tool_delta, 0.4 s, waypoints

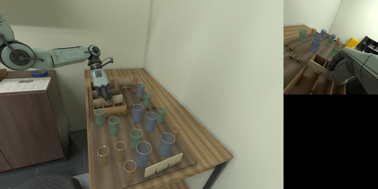R -156 435 685, 18 98 2, 34 -5 -94, 0, tips 19 48 148, 31 65 149, 8 66 149, -13 52 67. Base. Camera 1331, 5 50 86, 99 -10 0

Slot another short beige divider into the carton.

R497499526499499500500t501515495i498493497m499494497r500499501 B501500500
